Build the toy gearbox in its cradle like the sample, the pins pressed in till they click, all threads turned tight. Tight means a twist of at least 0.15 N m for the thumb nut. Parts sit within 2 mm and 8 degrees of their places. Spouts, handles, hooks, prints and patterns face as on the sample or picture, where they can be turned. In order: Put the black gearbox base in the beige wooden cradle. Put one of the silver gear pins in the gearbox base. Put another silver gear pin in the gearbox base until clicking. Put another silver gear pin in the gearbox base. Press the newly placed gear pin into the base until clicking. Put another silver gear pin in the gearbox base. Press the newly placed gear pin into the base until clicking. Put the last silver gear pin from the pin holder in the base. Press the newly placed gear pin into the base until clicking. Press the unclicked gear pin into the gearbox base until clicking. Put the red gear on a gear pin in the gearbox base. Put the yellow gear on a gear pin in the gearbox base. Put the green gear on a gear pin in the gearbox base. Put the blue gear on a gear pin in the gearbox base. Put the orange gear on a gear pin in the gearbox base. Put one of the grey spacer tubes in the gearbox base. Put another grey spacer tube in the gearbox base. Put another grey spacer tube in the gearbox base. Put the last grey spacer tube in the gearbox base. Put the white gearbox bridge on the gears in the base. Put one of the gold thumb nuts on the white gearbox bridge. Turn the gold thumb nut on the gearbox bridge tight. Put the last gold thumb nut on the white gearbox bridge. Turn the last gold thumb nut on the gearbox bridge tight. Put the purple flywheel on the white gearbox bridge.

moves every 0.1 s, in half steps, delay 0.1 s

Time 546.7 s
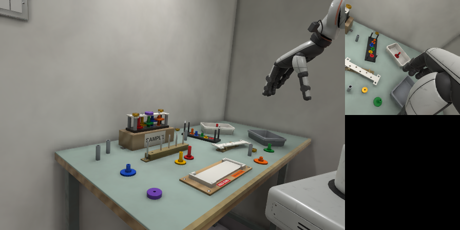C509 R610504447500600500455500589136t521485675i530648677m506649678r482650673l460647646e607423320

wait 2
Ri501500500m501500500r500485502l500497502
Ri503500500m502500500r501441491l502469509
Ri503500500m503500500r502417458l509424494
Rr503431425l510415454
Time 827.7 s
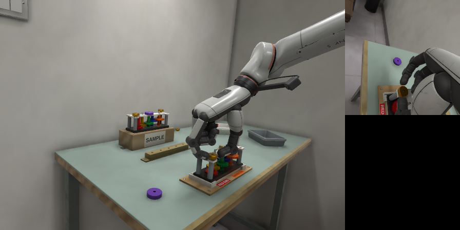C509 R531547374500600500403500476013t516543654i533590657m509563602r486558591l470557582e622455307

Rt497507500i503493499
Rt503507499i497493498
Rt505507499i495493498
Rt505504499i496496499
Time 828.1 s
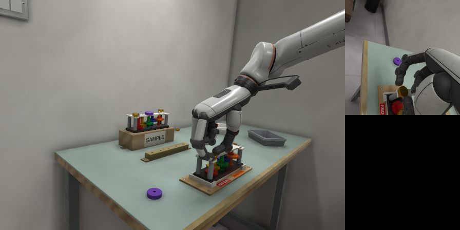C509 R531547374500600500403500476000t508551654i540581656m509563602r486558591l470557582e622455307

Rt505503499i497498499
Rt506502498i496498498
Rt507501498i495499498
Rt509501498i494499498
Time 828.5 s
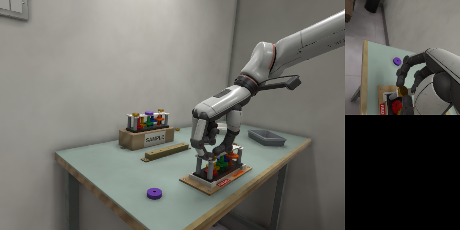C509 R531547374500600500403500476000t510552655i537582656m509563602r486558591l470557582e622455307

Rt509501498i493499498
Rt509502498i493498498
Rt508503498i494497498
Rt507504498
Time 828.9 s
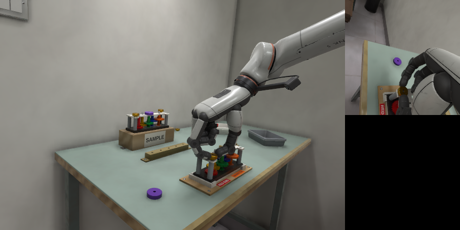C509 R531547374500600500403500476006t519547654i529586657m509563602r486558591l470557582e622455307

Rt503498500i498501500
Rt501495500i499504500
Ri501505500
R503500499t496497500i505503499
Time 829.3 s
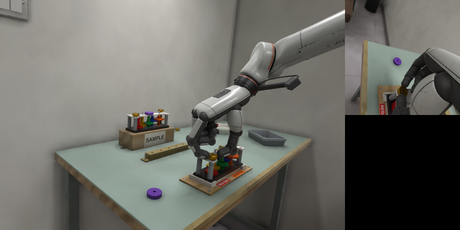C509 R531547374500600500403500476010t524545654i525589657m509563602r486558591l470557582e622455307

Rt489501500i510499500
Rt485505500i514495500
Rt486507500i511493500
Rt494507500i506493499
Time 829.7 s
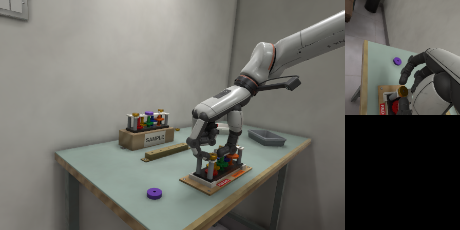C509 R531547374500600500403500476011t513544654i536589657m509563602r486558591l470557582e622455307

Rt501507500i499493499
Rt505507499i496493499
Rt506505499i496495499
Ri497497499
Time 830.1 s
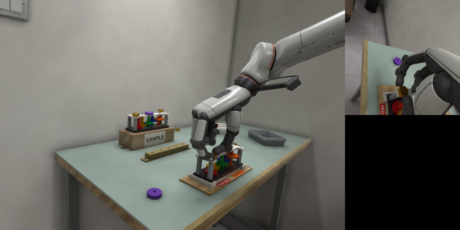C509 R531547374500600500403500476000t509552654i540580656m509563602r486558591l470557582e622455307

Rt505502499i496498499
Rt506501499i495499499
Rt508500498i494500498
Rt509501498i494499498
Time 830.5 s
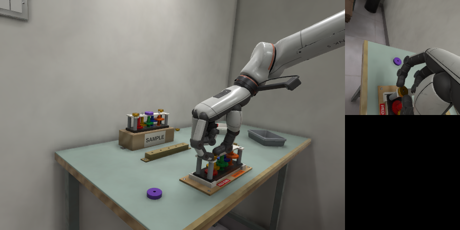C509 R531547374500600500403500476000t511551655i536582657m509563602r486558591l470557582e622455307

Rt510502498i494498498
Rt509503498i494497498
Rt508503498i495497498
Rt504499500i497500500
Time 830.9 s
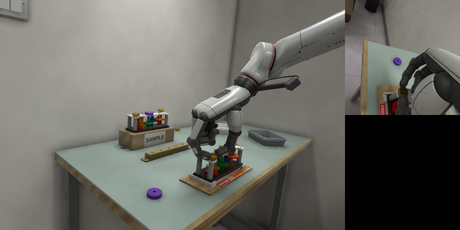C509 R531547374500600500403500476006t520547654i528586657m509563602r486558591l470557582e622455307

Rt502496500i499503499
Rt501495500i500504499
Rt498496500i503503499
Rt492499500i508500500
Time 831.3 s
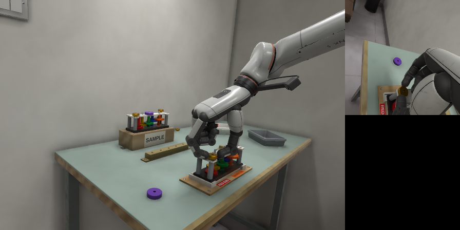C509 R531547374500600500403500476011t524544654i525590656m509563602r486558591l470557582e622455307

Rt486504500i513496500
Rt485507500i513493500
Rt491507500i508493500
Rt498507500i501494500
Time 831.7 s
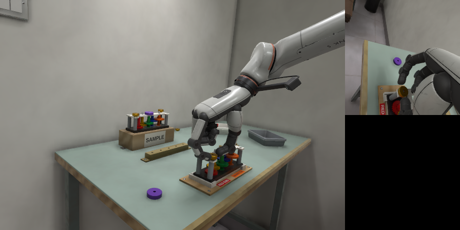C509 R531547374500600500403500476008t510546654i539587656m509563602r486558591l470557582e622455307

Rt504507499i497494499
Rt505507499i495494499
Rt505504499
Rt505502499i497498499
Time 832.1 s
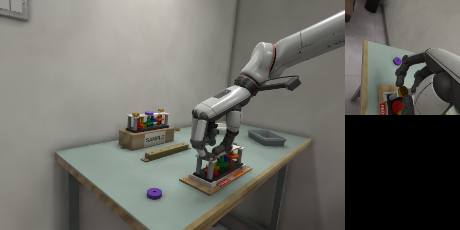C509 R531547374500600500403500476000t509553654i539580656m509563602r486558591l470557582e622455307

Rt506501499i496499498
Rt508500499i495500498
Rt509500499i494499498
Rt510501498i494499498
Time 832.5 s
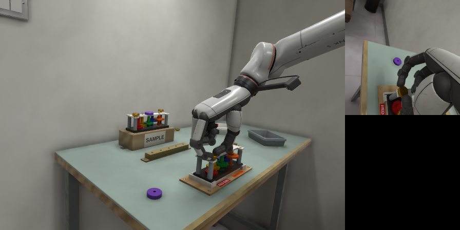C509 R531547374500600500403500476001t512551654i536583656m509563602r486558591l470557582e622455307

Rt509502498i493498498
Rt508503498i494497498
Rt506504498
Rt503498500i498501500
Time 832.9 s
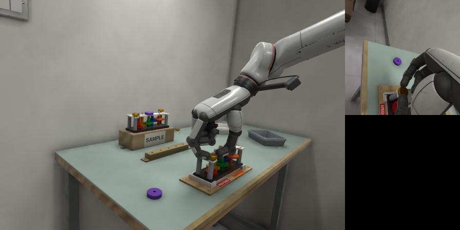C509 R531547374500600500403500476007t521547654i527587657m509563602r486558591l470557582e622455307

Rt501495500i500504499
Rt499495500
Rt494497500i506502499
Rt488502500i511498500
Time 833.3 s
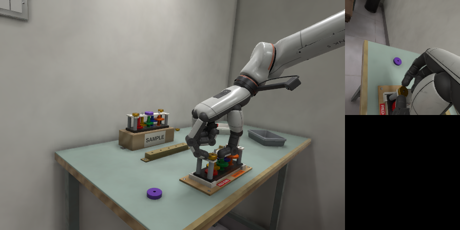C509 R531547374500600500403500476013t523543654i525591656m509563602r486558591l470557582e622455307

Rt485506500i514494500
Rt489508500i511493500
Rt495507500i504493500
Rt502507500i498493500
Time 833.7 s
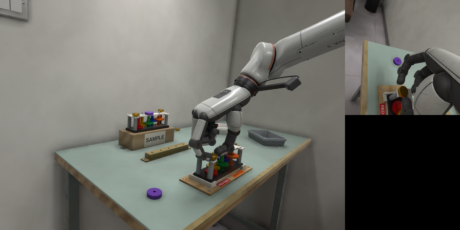C509 R531547374500600500403500476006t508548654i541586656m509563602r486558591l470557582e622455307

Rt505507499i495493499
Rt506504499
Ri497498499
Rt506502499i496498498
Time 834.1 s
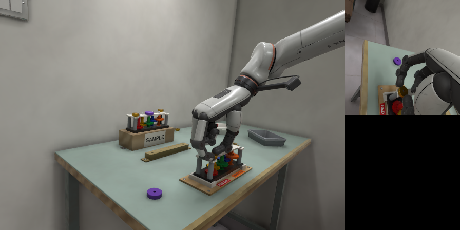C509 R531547374500600500403500476000t509553654i539580656m509563602r486558591l470557582e622455307

Rt507501499i495499498
Rt508501499i494499498
Rt510501498i494499498
Rt510502498i494498498
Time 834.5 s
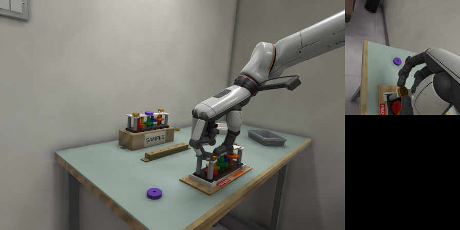C509 R531547374500600500403500476003t513549655i534584657m509563602r486558591l470557582e622455307

Rt509503498i494497498
Rt507504498
Rt503499500i497500499
Rt502496500i499503499
